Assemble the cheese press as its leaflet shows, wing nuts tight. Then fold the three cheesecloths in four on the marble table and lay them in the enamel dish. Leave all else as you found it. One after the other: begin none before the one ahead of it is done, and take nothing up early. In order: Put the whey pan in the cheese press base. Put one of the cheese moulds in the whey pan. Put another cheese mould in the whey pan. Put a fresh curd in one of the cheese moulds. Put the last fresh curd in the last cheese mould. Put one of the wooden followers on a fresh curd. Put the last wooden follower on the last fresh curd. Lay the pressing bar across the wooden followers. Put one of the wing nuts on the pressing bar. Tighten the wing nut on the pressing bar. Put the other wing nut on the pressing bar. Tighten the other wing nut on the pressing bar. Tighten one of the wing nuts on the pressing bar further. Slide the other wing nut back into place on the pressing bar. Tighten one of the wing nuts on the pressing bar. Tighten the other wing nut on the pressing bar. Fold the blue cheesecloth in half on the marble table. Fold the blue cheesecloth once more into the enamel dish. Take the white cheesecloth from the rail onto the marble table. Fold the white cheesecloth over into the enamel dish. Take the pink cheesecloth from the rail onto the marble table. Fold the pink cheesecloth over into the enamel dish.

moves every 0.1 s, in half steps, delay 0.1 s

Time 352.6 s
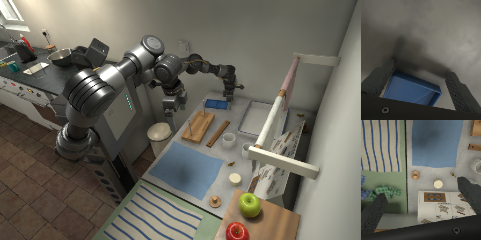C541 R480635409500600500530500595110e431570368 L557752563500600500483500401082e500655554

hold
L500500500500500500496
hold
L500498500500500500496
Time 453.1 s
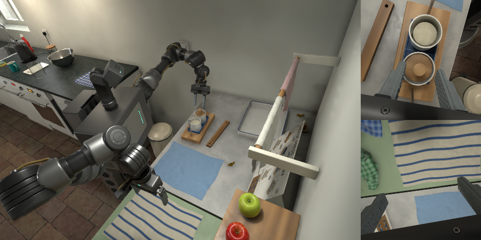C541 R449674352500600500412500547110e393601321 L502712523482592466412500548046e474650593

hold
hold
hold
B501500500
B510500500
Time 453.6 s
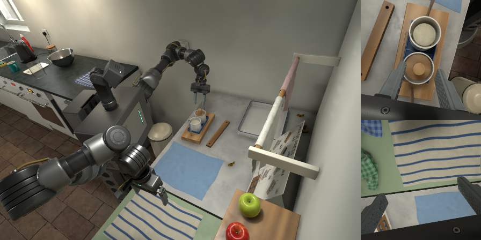C541 R449674352500600500412500547110e393601321 L502710523482592466412500548046e474648593

B525500500
B540500500
B549500500
B550500500
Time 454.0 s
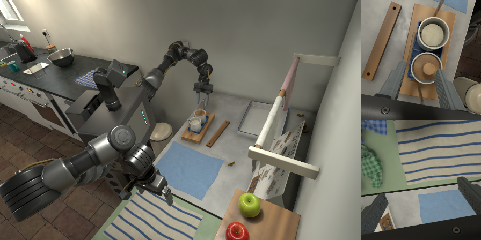C541 R459674349501600500412501547110e407601317 L512710520483593466412501548046e487648589

B544500500
B529500500
B511500498
B501500489
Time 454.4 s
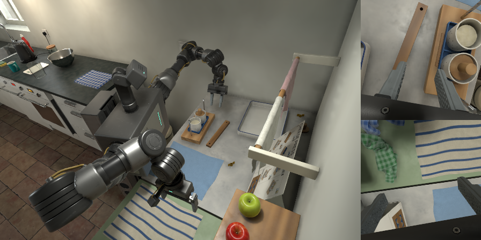C541 R476674344500600500412500547110e419601313 L528711515482592467412500548046e499648585

B499500474
L496498498 B500500457
R504504493 L505500494 B500500444
L505500494 B500500433
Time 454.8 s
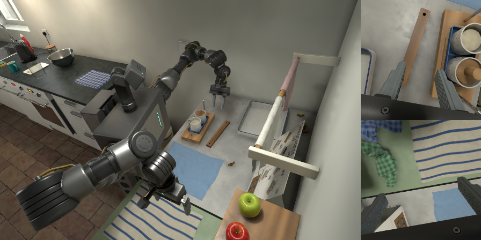C541 R465674340501600500416500554110e404601313 L532710506479592468417501555046e513648575

B500500427
L496498500 B499500424
R496498503 B499500425
B500500429
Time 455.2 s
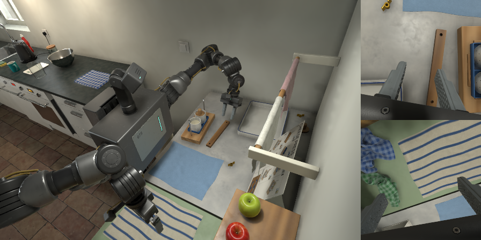C541 R441674331501600500429500570110e375601318 L541710479473592473430500571046e537648551

B501500437
B500500448
B500500462
R501498503 L498500504 B500500479
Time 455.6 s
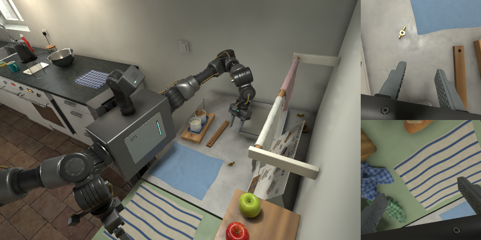C541 R422674327501600500441500580110e358601324 L544710458469593478442500581046e549648533

L500500504
hold
L501500503
R500500500
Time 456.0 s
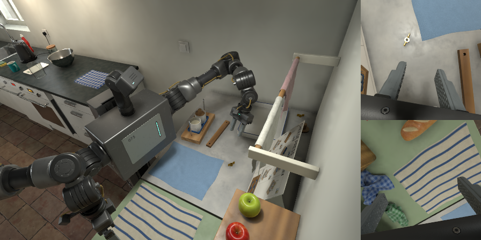C541 R418674327501600500444500583110e354601326 L545710454468592479445500583046e552648529

hold
hold
hold
L505504503500496500500
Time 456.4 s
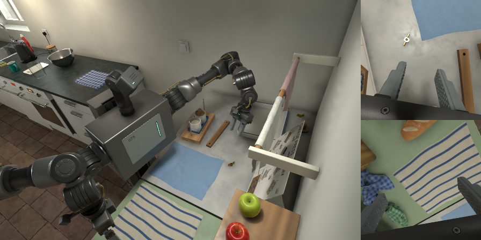C541 R418674327501600500444500583110e354601326 L544710454469593479445500583046e552648529

L511508506501490498500
L518516509502482496500
L525524513502476496500
L534532518504468497500
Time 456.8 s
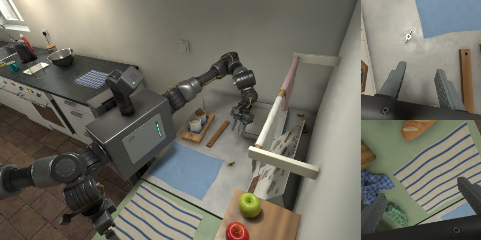C541 R418674327501600500444500583110e354601326 L546712455471593477440500580046e551650530

L541536521505464496500
L542538522505460496500
L542536522505460496500
L542536522506460497500
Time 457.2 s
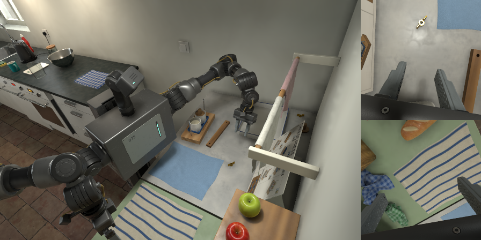C541 R418674327501600500444500583110e354601326 L555719459480594473420500560046e549656536

L542536524507462495500
L542538524506462497500
L542536524506460497500
L541530521504460497500
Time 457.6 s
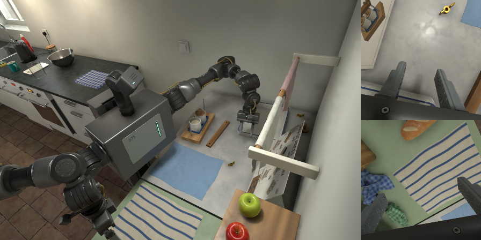C541 R418674327501600500444500583110e354601326 L563727464489596473407499537046e547660539

L541522521504460497500
L541514521501460498500
L540508523498460499500
L540504523497462501500
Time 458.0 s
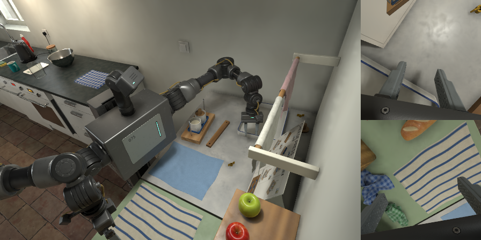C541 R418674327501600500444500583110e354601326 L571731469497596473400500509046e545662541

L541502521497462501500
L541500521498460499500
L541500521496460498500
L540500523496460498500
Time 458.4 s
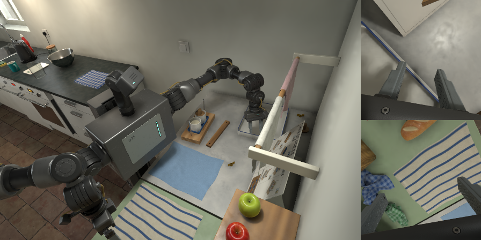C541 R418674327501600500444500583110e354601326 L580732473505596471402499482046e544664544

L540502523496460498500
L540502523499460497500
L540502523499462497500
L542500524496462498500
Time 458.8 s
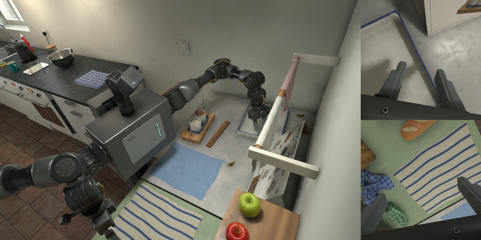C541 R418674327501600500444500583110e354601326 L588732478514595472410500456046e542665545

L542500524496462498500
L544500523497462496500
L545500522497464496500
L553500519496470495500
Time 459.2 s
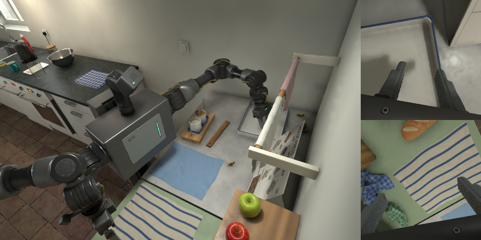C541 R418674327501600500444500583110e354601326 L596732483522594475425500434046e542665546

L561496517495474493503
L567494515494480490500
L572494513492484489505
L575494512492488489500
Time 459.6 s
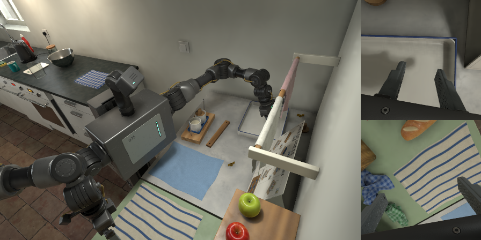C541 R418674327501600500444500583110e354601326 L607732485529592475436500423049e543664544

L575494512492488489500
L576492511493488487500
L578492511493486487503
L575492512493486487500
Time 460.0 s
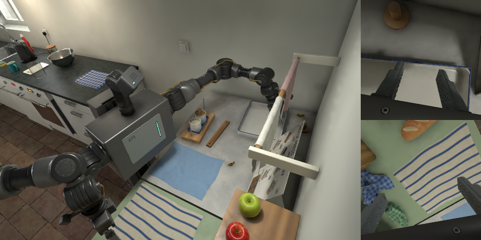C541 R418674327501600500444500583110e354601326 L622730488538589473443500418051e546663541

L575492512493488487500e517488473
L569494511495490488500e517488473
L559492508496490491500
L542496506497492494500
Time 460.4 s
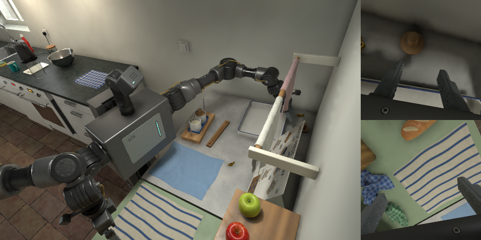C541 R418674327501600500444500583110e354601326 L639729491548584473451500413054e550661534

L528496503498494495500
L512498502
hold
hold
